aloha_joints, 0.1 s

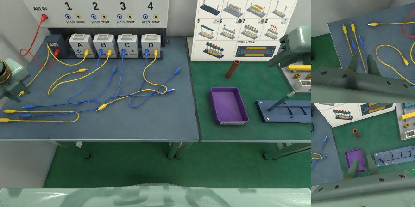R joints 135 74 -121 124 -122 88 -156, 465 -344 211, 34 0 -94, 0 -100 0, 26. L joints 119 78 -123 121 97 -98 139, 424 438 111, 15 30 -94, 89 -46 0, 26. Torso joints 287. Base. Head 0 59. Camera 154 0 507, 51 0 -86, 0 -100 0
[2.069, 1.365, -2.147, 2.115, 1.687, -1.715, 2.422, 0.23, 2.350, 1.297, -2.119, 2.166, -2.128, 1.531, -2.721, 0.23, 0.287, 0.000, 0.000, 0.000, 0.002, 1.030]

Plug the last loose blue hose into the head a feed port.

[2.039, 1.361, -2.161, 2.074, 1.688, -1.718, 2.551, 0.23, 2.350, 1.296, -2.119, 2.166, -2.128, 1.531, -2.720, 0.23, 0.287, 0.000, 0.000, 0.000, 0.002, 1.029]
